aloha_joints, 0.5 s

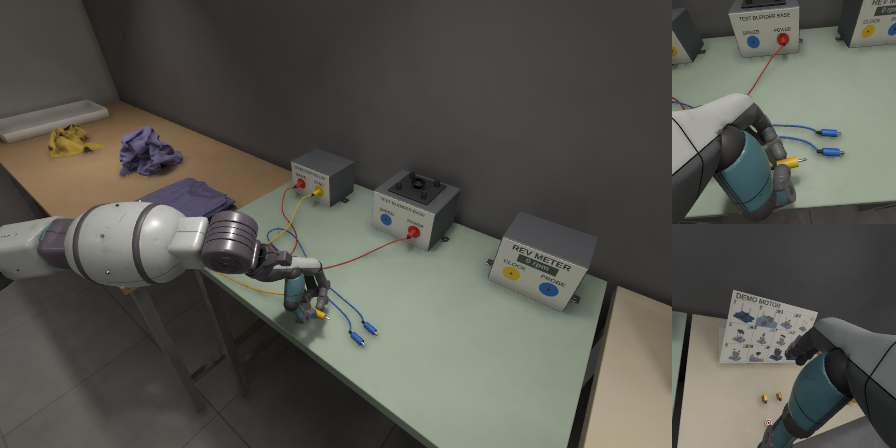R joints 154 57 -80 100 74 -111 68, 713 -366 1270, 0 0 -100, 82 -57 0, 119, tips 21 -14 152, 30 130 154, 6 130 155. L joints 122 73 -85 126 72 -63 80, 661 241 910, -8 -43 -90, -96 -22 19, 0, tips 24 -42 133, 27 -70 135, 8 -54 85. Torso joints 309. Base. Camera 340 -84 1485, 61 51 -60, 63 -77 -1
[2.125, 1.276, -1.492, 2.196, 1.259, -1.101, 1.391, 0.00, 0.024, -0.042, 0.133, 0.027, -0.070, 0.135, 0.008, -0.054, 0.085, 2.686, 0.991, -1.404, 1.751, 1.300, -1.932, 1.192, 1.00, 0.021, -0.014, 0.152, 0.030, 0.130, 0.154, 0.006, 0.130, 0.155, 0.309, 0.000, 0.000, 0.000]

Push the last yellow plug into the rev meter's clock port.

[2.188, 1.012, -1.481, 2.106, 1.149, -1.364, 1.867, 0.00, 0.025, -0.049, 0.130, 0.028, -0.063, 0.132, 0.008, -0.055, 0.079, 2.688, 0.991, -1.404, 1.749, 1.301, -1.933, 1.190, 1.00, 0.021, -0.014, 0.152, 0.030, 0.130, 0.154, 0.006, 0.130, 0.155, 0.308, 0.000, 0.000, 0.000]
